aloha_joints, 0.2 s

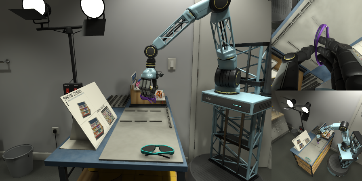R joints -14 19 -43 118 21 47 -52, 578 -202 178, 7 1 -100, 98 18 8, 3, tips 0 -16 176, 30 12 178, 0 10 177, -30 12 178. Torso joints 442. Base. Camera 1189 709 452, -47 -85 -22, -87 49 -3
[-0.241, 0.333, -0.744, 2.053, 0.375, 0.813, -0.906, 0.02, 0.000, -0.016, 0.176, 0.030, 0.012, 0.178, 0.000, 0.010, 0.177, -0.030, 0.012, 0.178, 0.442, 0.000, 0.000, 0.000]

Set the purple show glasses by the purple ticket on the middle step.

[-0.194, 0.309, -0.801, 2.073, 0.351, 0.825, -0.899, 0.00, 0.000, -0.009, 0.173, 0.030, 0.007, 0.177, 0.000, 0.008, 0.177, -0.030, 0.008, 0.177, 0.442, 0.000, 0.000, 0.000]
